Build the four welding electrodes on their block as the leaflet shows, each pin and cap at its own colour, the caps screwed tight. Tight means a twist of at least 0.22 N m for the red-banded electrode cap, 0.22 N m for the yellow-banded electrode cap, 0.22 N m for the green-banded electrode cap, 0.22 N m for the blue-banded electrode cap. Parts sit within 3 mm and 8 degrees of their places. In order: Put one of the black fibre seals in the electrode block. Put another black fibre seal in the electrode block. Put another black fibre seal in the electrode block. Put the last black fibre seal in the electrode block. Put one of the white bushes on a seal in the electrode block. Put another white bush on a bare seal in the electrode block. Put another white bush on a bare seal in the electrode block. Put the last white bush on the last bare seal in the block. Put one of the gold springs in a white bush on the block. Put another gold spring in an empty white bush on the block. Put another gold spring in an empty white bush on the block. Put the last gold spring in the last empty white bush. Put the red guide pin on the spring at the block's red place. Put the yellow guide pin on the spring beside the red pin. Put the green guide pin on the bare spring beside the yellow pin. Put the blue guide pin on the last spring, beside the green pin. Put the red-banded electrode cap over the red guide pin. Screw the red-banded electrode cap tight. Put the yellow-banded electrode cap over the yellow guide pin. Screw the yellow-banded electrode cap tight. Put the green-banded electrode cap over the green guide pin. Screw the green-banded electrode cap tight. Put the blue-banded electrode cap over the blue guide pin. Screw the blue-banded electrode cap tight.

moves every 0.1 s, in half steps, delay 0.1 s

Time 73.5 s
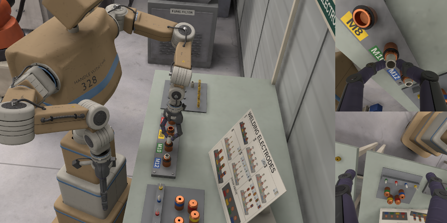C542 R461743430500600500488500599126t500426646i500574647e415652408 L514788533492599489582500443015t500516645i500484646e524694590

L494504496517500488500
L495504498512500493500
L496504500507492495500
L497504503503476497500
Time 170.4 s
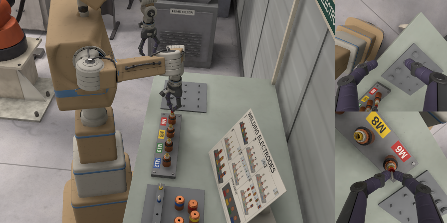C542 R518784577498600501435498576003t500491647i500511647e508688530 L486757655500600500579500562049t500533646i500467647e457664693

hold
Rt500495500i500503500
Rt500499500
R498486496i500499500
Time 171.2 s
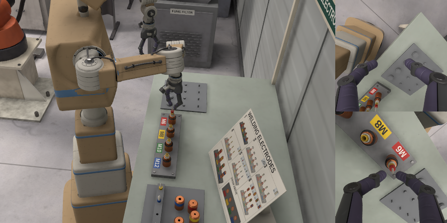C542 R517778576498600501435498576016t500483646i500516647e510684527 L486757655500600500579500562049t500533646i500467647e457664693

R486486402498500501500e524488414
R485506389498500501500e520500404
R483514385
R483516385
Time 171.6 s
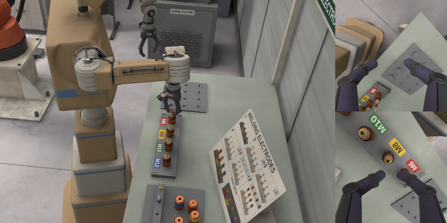C542 R515773557499600501434499576020t500481646i500518647e515679508 L486756655500600500579500562049t500533646i500467647e457664693

R485516389498500501500
R486516391
R485516389
R485514389
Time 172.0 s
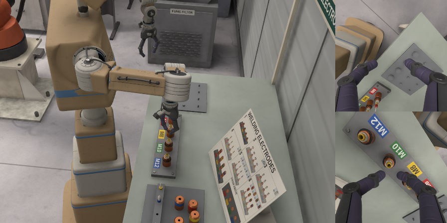C542 R512777530499600501434499576020t500481646i500518647e515681486 L486757655500600500579500562049t500533646i500467647e457664694

R484514387
R483516390499500498500e456502408
R483516390
R485514389
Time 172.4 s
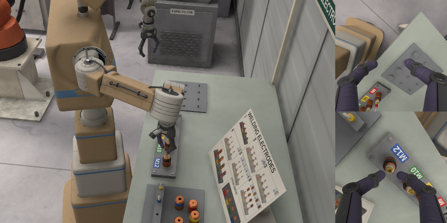C542 R510781509499600501434499576020t500481646i500518647e507683463 L486756654500600500579500562049t500533646i500467647e457664694

R485516389
R487516399
R488514420
R491510439
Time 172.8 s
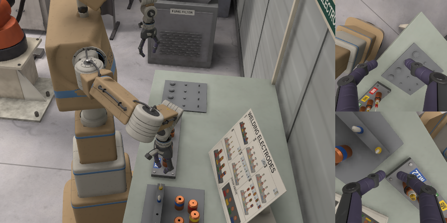C542 R507785483500600501434499576020t500481646i500518647e491684444 L486756654500600500579500562049t500533646i500467647e457664694

R493510459497500499500
R494508476
R497506488
R498502494
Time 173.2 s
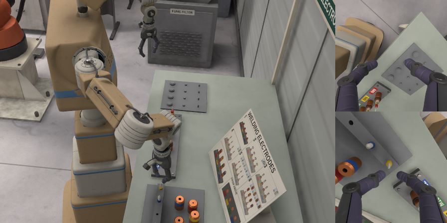C542 R506788475500600500434500576020t500481646i500518647e484685438 L486756654500600500579500562049t500533646i500467647e457664693

hold
hold
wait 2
R499498503
R498498505
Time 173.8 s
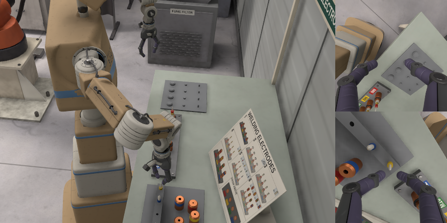C542 R506788475500600500434500576020t500481646i500518647e483685438 L486756654500600500579500562049t500533646i500467647e457664693

R498498505
hold
hold
R498496501
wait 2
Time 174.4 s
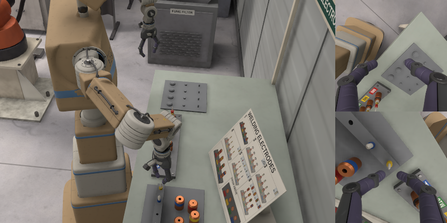C542 R506788475500600500434500576020t500481646i500518647e484686438 L486756654500600500579500562049t500533646i500467647e457664693

hold
R498510496
R497522493
R498528494
R498528496
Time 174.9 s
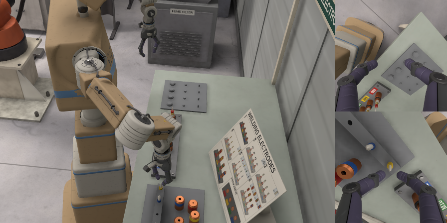C542 R506791475500600500435500576020t500481646i500518647e484687439 L486756654500600500579500562049t500533646i500467647e457664693

R497522499
R498516501t500505500i500495500
R498508501
R498502501t500505500i500495500
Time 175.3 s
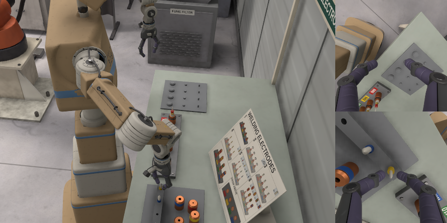C542 R506797474500600500434500576019t500482646i500517647e486689440 L486756654500600500579500562049t500533646i500467647e457664693

Rt500505500i500494500
Rt500505500i500494500
Rt500505500i500494500
Ri500494500
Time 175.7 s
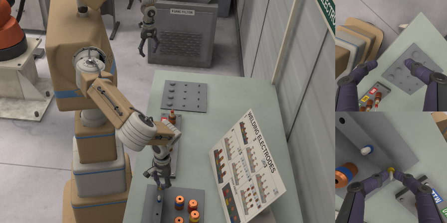C542 R506797474500600500434500576007t500488646i500512647e486689440 L486756654500600500579500562049t500533646i500467647e457664693

Rt500503498i500495497
Rt500506497i500491495
hold
Rt500507497i500490496
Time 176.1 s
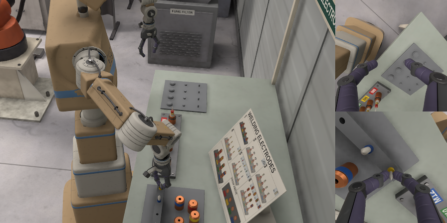C542 R506797474500600500434500576003t500490646i500509647e486689440 L486756654500600500579500562049t500533646i500467647e457664693

R498496501i500491497
R498488501
R498478501
R498466501
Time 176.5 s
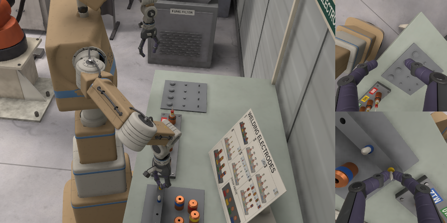C542 R506796474500600500434500576002t500490646i500509647e486689440 L486756654500600500579500562049t500533646i500467647e457664693

R498456505
R500442526
R504434550
R506446576
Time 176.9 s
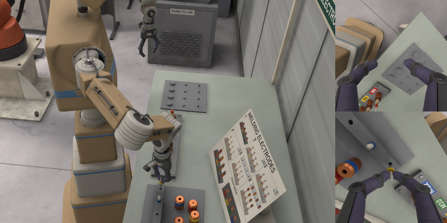C542 R506787476500600500434500576002t500490646i500509647e484686439 L486756654500600500579500562049t500533646i500467647e457664693

R509464592
R510472600
R510478598
R508482601
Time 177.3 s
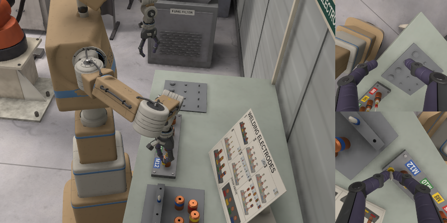C542 R508779492500600499435501576002t500490646i500509647e497683450 L486756654500600500579500562049t500533646i500467647e457664693

R508484599e560490594
R510488600
R510490600
R510492600
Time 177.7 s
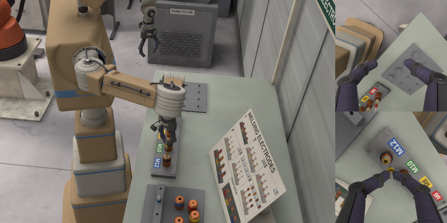C542 R511776517500600499435501576002t500490646i500509647e510681470 L486756654500600500579500562049t500533646i500467647e457664693

R511492602502500499500
R508492601
R508494595
R510498583e503500584
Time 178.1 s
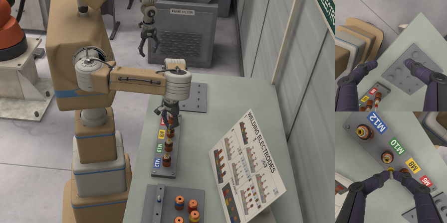C542 R514774539499600499435500576002t500490646i500509647e515682491 L486757655500600500579500562049t500533646i500467647e457664693

R505502563e497498564
R504506544
R501510523
R500508511
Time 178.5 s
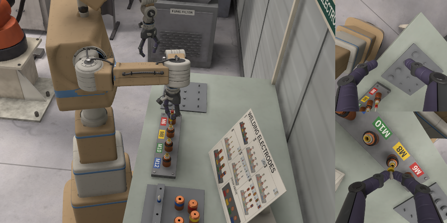C542 R515775554499600499435500576002t500490646i500509647e515682506 L486757655500600500579500562049t500533646i500467647e457664694

R499506503
hold
hold
hold
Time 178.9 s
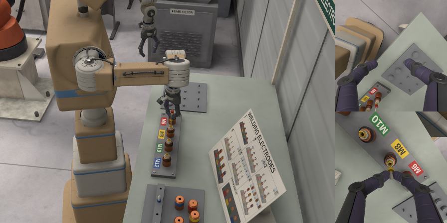C542 R516777556500600500435500576002t500490646i500509647e515684508 L486756655500600500579500562049t500533646i500467647e457664694

hold
R498498496
R498498494
R497498493
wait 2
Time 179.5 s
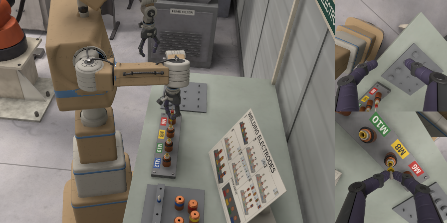C542 R516777555500600500435500576002t500490646i500509647e515684508 L486757655500600500579500562049t500533646i500467647e457664694

hold
hold
Rt500506498i500490496
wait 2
R499500498501500502500
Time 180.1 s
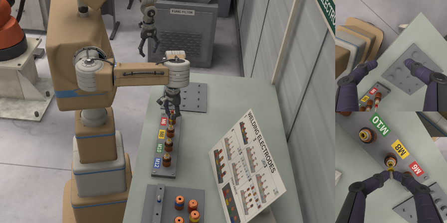C542 R516777555500600500435500576002t500490646i500509647e515684508 L486757655500600500579500562049t500533646i500467647e457664694

R500502496504500505500
R500506496504500505500
R498508496503500503500
R497506497
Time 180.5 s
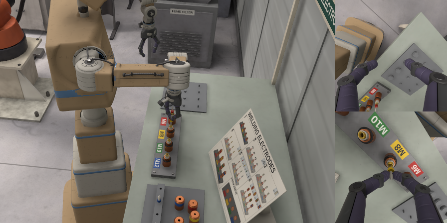C542 R516778555497600502435497576002t500490646i500509647e515685506 L486757655500600500579500562049t500533646i500467647e457664694

R497506497
R497506499
R499508498
R498510496
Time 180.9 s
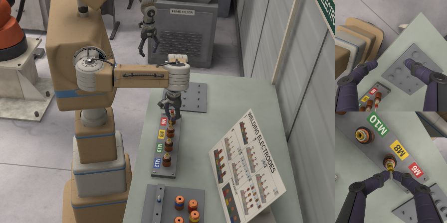C542 R516780555497600502435496576002t500490646i500509647e515686506 L486757655500600500579500562049t500533646i500467647e457664694

R497510497
R497508497
R498508496
R499506498
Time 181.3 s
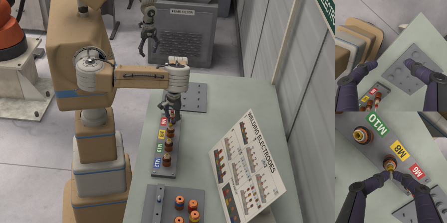C542 R516783555497600502435496576002t500490646i500509647e515688506 L486757655500600500579500562049t500533646i500467647e457664694

hold
hold
hold
Rt500503499i500495498
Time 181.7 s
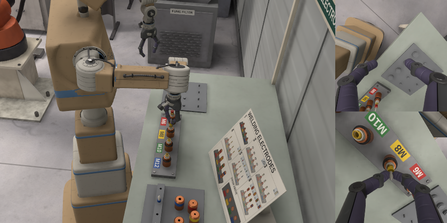C542 R516784555497600502435496576002t500490646i500509647e515689507 L486757655500600500579500562049t500533646i500467647e457664694

Rt500501500i500499500
Rt500498500i500502500
Rt500496500i500504500
Rt500492499i500508499
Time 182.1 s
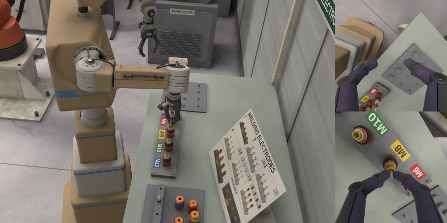C542 R516784555497600502435496576005t500489647i500511647e515689507 L486757655500600500579500562049t500533646i500467647e457664694

Ri500507499
Rt500497500i500504500
Ri500501500
R497486497
